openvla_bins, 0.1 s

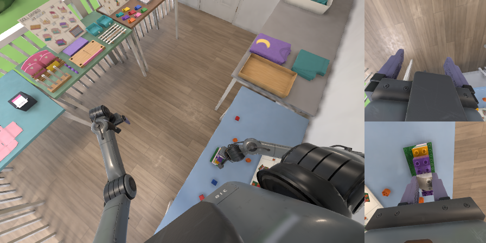R 268 223 802, 0 32 95, -83 -52 18, 31. L -397 30 785, 0 32 95, 85 -50 17, 94. Base. Camera 1731, 0 -32 -95

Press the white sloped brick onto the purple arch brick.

128 128 127 128 128 129 120 128 128 128 128 128 128 255 128 128 128
